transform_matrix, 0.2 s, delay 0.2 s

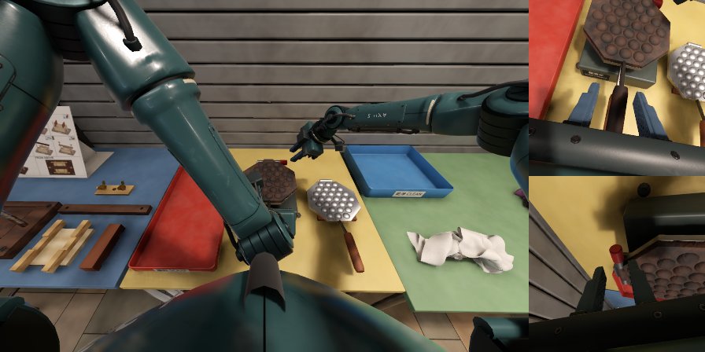R 629 -108 167, 31 46 -83, -94 1 -34, 31. L 361 -4 187, 68 -1 -73, -1 -100 0, 46. Base. Head 0 45. Camera 111 0 568, 71 0 -70, 0 -100 0
right matrix: 0.152 -0.940 0.306 0.629 -0.888 0.006 0.460 -0.108 -0.435 -0.341 -0.833 0.167; gripper: 0.031
left matrix: 0.731 -0.009 0.683 0.361 -0.004 -1.000 -0.009 -0.004 0.683 0.004 -0.731 0.187; gripper: 0.046
base: 0.000 0.000 0.000
head: 0.000 0.781

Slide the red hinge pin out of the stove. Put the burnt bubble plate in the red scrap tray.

right matrix: 0.154 -0.940 0.306 0.633 -0.884 0.008 0.468 -0.105 -0.442 -0.342 -0.829 0.155
left matrix: 0.694 -0.009 0.720 0.366 -0.010 -1.000 -0.003 -0.007 0.720 -0.005 -0.694 0.171
head: -0.002 0.778
